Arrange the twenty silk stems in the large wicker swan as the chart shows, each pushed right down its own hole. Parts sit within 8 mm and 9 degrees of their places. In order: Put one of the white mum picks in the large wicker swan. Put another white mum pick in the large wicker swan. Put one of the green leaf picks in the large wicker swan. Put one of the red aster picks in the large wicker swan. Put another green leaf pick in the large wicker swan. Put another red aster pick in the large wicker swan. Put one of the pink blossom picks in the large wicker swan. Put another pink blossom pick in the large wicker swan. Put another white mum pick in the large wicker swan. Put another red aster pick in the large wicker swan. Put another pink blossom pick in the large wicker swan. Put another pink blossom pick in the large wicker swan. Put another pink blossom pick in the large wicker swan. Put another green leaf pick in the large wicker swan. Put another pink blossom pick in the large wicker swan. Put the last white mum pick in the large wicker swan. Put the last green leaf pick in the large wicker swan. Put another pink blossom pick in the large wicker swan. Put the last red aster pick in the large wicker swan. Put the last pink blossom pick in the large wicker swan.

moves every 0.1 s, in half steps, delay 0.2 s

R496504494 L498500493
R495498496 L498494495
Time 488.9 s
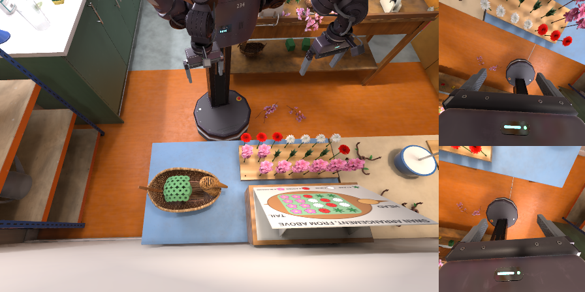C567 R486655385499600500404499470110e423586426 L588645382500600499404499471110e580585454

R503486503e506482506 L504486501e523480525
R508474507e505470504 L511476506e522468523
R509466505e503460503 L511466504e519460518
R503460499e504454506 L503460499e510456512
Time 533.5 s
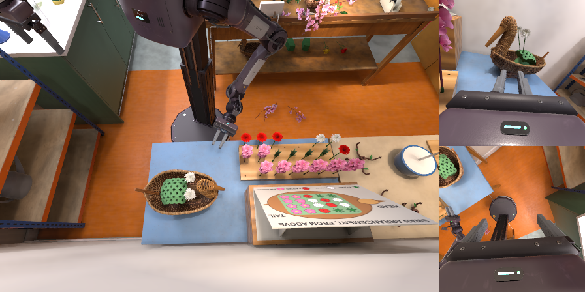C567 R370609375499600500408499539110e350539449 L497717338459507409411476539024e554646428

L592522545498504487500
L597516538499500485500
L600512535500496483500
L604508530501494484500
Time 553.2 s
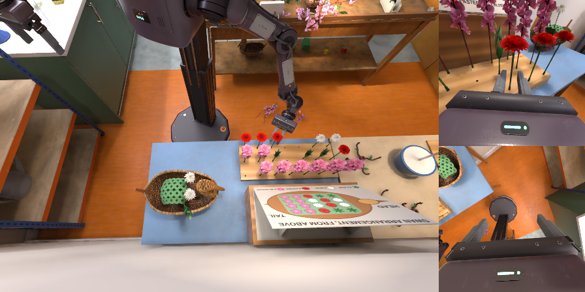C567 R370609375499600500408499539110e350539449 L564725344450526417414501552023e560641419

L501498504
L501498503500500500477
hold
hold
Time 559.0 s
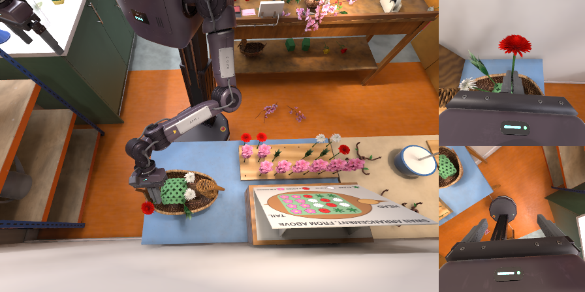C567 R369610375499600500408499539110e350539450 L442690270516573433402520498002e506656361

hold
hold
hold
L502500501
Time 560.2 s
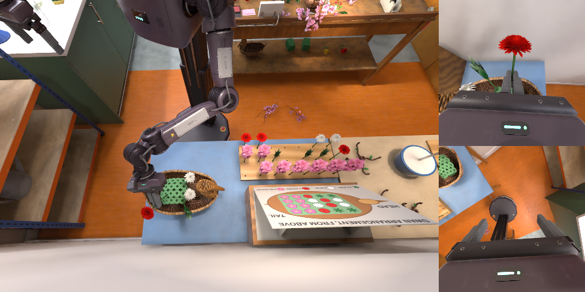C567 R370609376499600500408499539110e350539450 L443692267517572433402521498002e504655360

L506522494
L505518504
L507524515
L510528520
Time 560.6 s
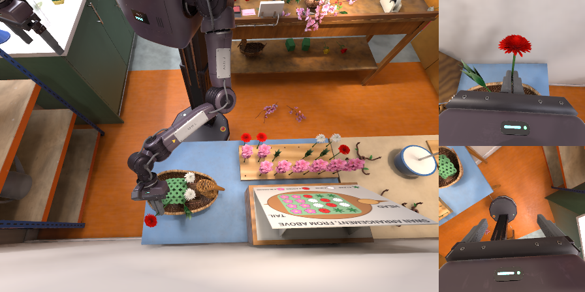C567 R370609375499600500408499539110e350539450 L444697262517572433402521498002e501655360

L507530522
L508528520
L506516513
hold
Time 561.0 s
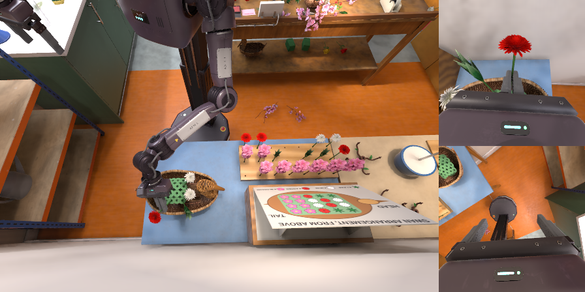C567 R370609376499600500408499539110e350539450 L446704265517572433402521498002e503657363

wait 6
L503496503500500500515
L503496503500500500513
hold
L501498503
hold
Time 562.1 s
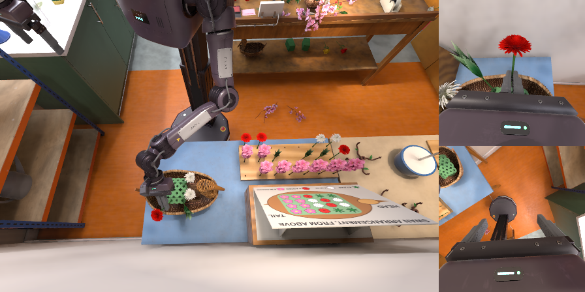C567 R370609375499600500408499539110e350539450 L446706266517572433402521498002e504658364

hold
L501498503
hold
hold
hold
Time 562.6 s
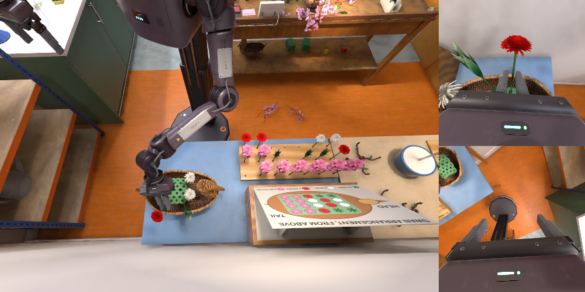C567 R370609375499600500408499539110e350539450 L446706266517572433402521498015e504658363

L497476522
L491456545499500502500
L484456558498506512500
L483468562495514521509
L484482558493518527500
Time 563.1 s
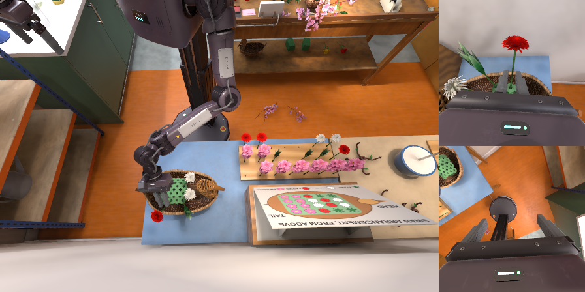C567 R370609375500600500408499539110e350539450 L445701271516572433402521498015e507658364

L487494550490518528500
L490502547490518530500e543522566
L493504546489520532500
L495504545487520531500
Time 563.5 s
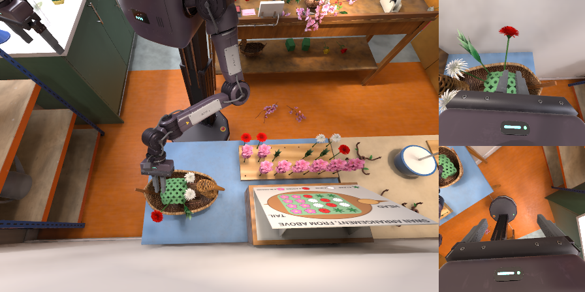C567 R370609376500600500408500539110e350539450 L441697283495570428401502510021e517663376

L501504547486518529500
L506504551486518529500
L511506553483518530500
L522506558479518529500
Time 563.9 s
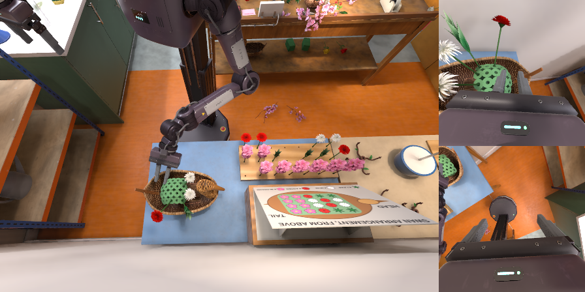C567 R370609375500600500408499539110e350539450 L440698293469559425405481525024e528665391

L535504563474514525500
L552504569472510520500
L568506572471506515500
L579508572471502511500
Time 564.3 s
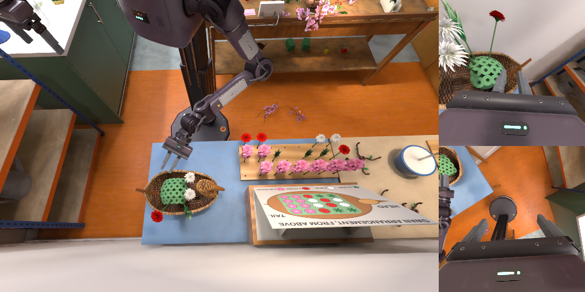C567 R370609375500600500408499539110e350539449 L445699305449539423415467540024e542660404

L582512569472500507500e537460547
L585516566474498502500e529464540
L587520562477496498500e520472541
L588526562480494497500e513476543
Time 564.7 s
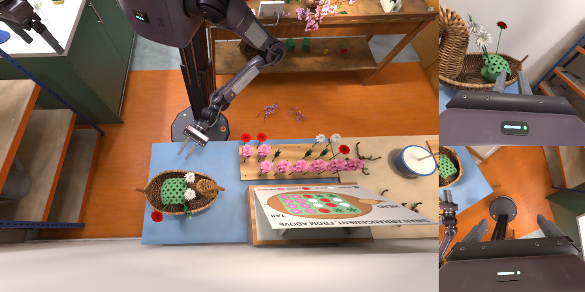C567 R370609376499600500408499539110e350539449 L461701321444518419419469550024e553651416

L588526562482494496500
L589528560484494497500
L590530559487494495500
L591528555488496492500
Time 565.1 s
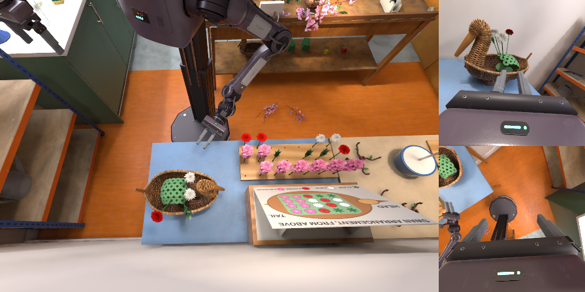C567 R370609375499600500408499539110e350539449 L480706335446506416417478551024e557644425

L593528549491496490500
L594530545493496491500
L598530542495496490500
L600528535498498489500
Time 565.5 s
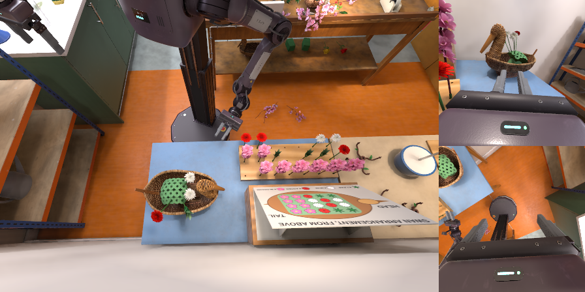C567 R370609375499600500408499539110e350539449 L501713346449502414415487550024e557641433

L603526527500498487500
L604524517503500486500
L606522507505500487500
L605518490507500486500
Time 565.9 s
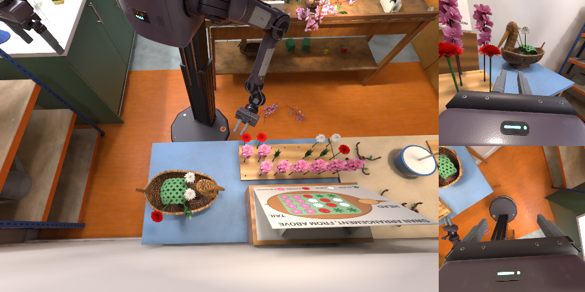C567 R370609375499600500408499539110e350539449 L523719354450505413413495549024e556640438

L602516474509500486500
L597512457513500487500
L592508447515500488500
L583504438514502490500
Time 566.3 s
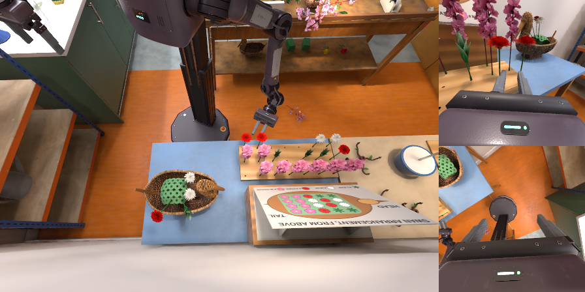C567 R370609375499600500408499539110e350539449 L546724352451514414413502550024e557639434

L570502438513502492500
L552498448511500493500
L534498463508500494500
L517498482
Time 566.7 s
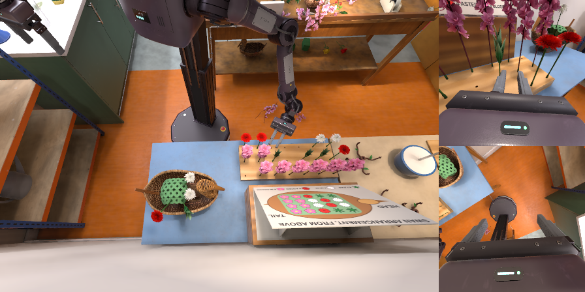C567 R370609375499600500408499539110e350539449 L564725339451527417414503552024e561638423

hold
hold
hold
hold
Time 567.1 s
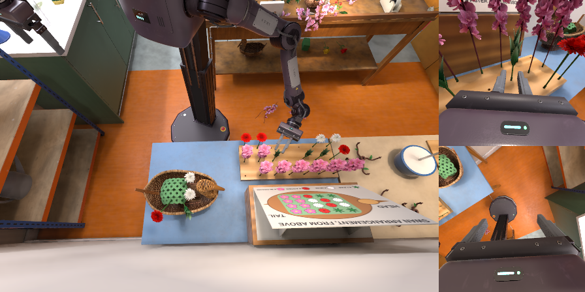C567 R370609375499600500408499539110e350539449 L569725333451531418414503552024e562638419

hold
L497500501
L495500502
hold
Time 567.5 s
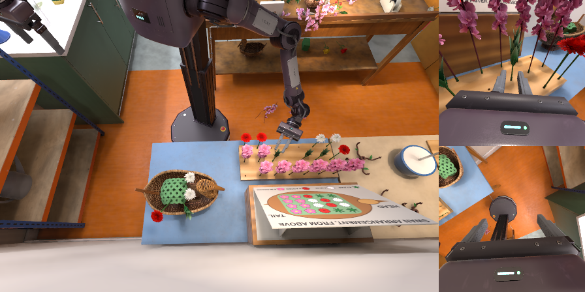C567 R370609375499600500408499539110e350539449 L569725333452531418414503552024e562638419

hold
hold
L485506482500498500500
L471514460
L469514455
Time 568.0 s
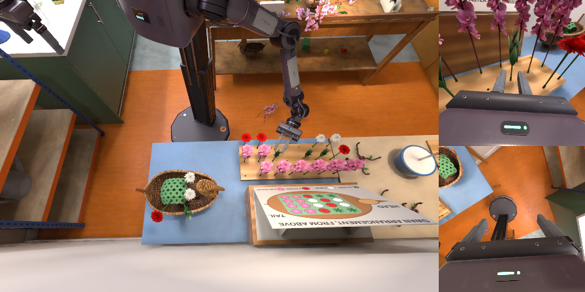C567 R370609375499600500408499539110e350539449 L569725334452531418414503552024e562638419

L476512464
L485506482
hold
hold
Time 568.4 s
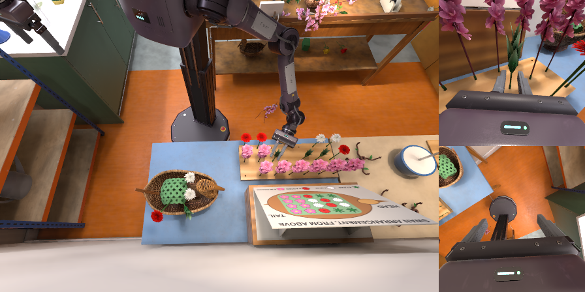C567 R370609375499600500408499539110e350539449 L563729325452531418414503551024e561641415

L501498504500500500476
hold
hold
hold
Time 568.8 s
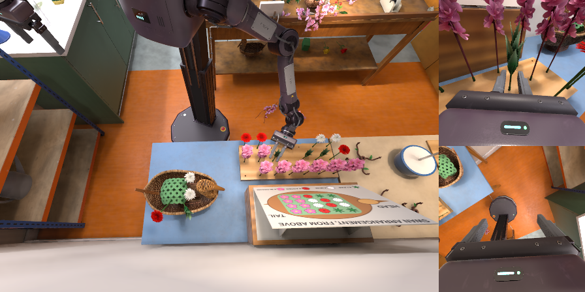C567 R370609376499600500408499539110e350539449 L563729324452531418414503551024e561641414

hold
hold
L497494503
L497482503
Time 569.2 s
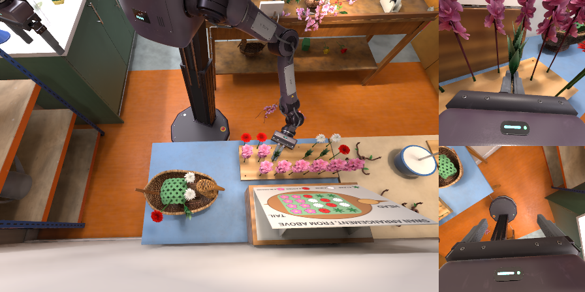C567 R370609375499600500408499539110e350539449 L563729324452531418414503551003e560641414

L497466503e520470498
L497450503
L499444504
L499464504
